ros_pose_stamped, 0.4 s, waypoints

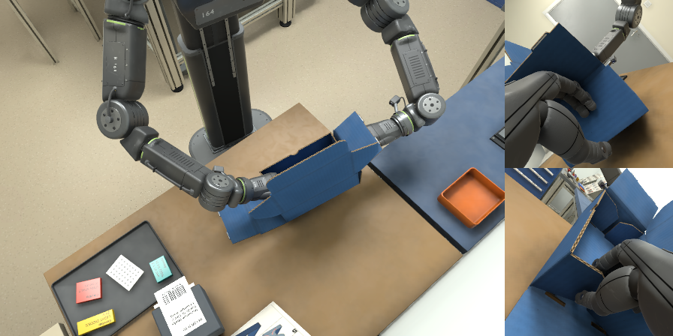R 522 -86 33, 6 34 -94, 10 93 35, 0, tips 13 34 104, 19 43 104, 8 46 106, -9 36 47, -18 35 41. L 539 136 90, -3 -64 -77, 4 77 -64, 39, tips 13 -12 104, 20 -65 105, 6 -64 104, -8 -34 55, -18 -33 50. Base. Camera 892 -282 938, -45 17 -88, 45 89 -6
right_pose: {position: {x: 0.5219, y: -0.0862, z: 0.0332}, orientation: {x: 0.056, y: 0.983, z: 0.174, w: 0.018}}
right_gripper: {position: 0.0000}
right_thumb: {thumb_x: 0.0127, thumb_y: 0.0340, thumb_z: 0.1042}
right_index: {index_x: 0.0193, index_y: 0.0428, index_z: 0.1044}
right_middle: {middle_x: 0.0080, middle_y: 0.0460, middle_z: 0.1065}
right_ring: {ring_x: -0.0086, ring_y: 0.0364, ring_z: 0.0468}
right_little: {little_x: -0.0180, little_y: 0.0345, little_z: 0.0414}
left_pose: {position: {x: 0.5392, y: 0.1356, z: 0.0904}, orientation: {x: -0.027, y: -0.940, z: 0.340, w: 0.009}}
left_gripper: {position: 0.0393}
left_thumb: {thumb_x: 0.0126, thumb_y: -0.0122, thumb_z: 0.1043}
left_index: {index_x: 0.0195, index_y: -0.0647, index_z: 0.1048}
left_middle: {middle_x: 0.0059, middle_y: -0.0635, middle_z: 0.1043}
left_ring: {ring_x: -0.0083, ring_y: -0.0341, ring_z: 0.0555}
left_little: {little_x: -0.0182, little_y: -0.0326, little_z: 0.0500}
base: {forward: 0.0000, left: 0.0000, turn_left: 0.000}

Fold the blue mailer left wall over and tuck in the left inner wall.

right_pose: {position: {x: 0.5210, y: -0.0844, z: 0.0234}, orientation: {x: 0.055, y: 0.984, z: 0.172, w: 0.007}}
right_gripper: {position: 0.0003}
right_thumb: {thumb_x: 0.0153, thumb_y: 0.0536, thumb_z: 0.0958}
right_index: {index_x: 0.0174, index_y: 0.0355, index_z: 0.1008}
right_middle: {middle_x: 0.0047, middle_y: 0.0335, middle_z: 0.0998}
right_ring: {ring_x: -0.0080, ring_y: 0.0347, ring_z: 0.0476}
right_little: {little_x: -0.0177, little_y: 0.0348, little_z: 0.0434}
left_pose: {position: {x: 0.5401, y: 0.1195, z: 0.0844}, orientation: {x: -0.032, y: -0.942, z: 0.333, w: 0.012}}
left_gripper: {position: 0.0442}
left_thumb: {thumb_x: 0.0127, thumb_y: -0.0121, thumb_z: 0.1044}
left_index: {index_x: 0.0201, index_y: -0.0668, index_z: 0.1055}
left_middle: {middle_x: 0.0055, middle_y: -0.0712, middle_z: 0.1064}
left_ring: {ring_x: -0.0084, ring_y: -0.0338, ring_z: 0.0546}
left_little: {little_x: -0.0177, little_y: -0.0324, little_z: 0.0494}
base: {forward: 0.0000, left: 0.0001, turn_left: -0.001}
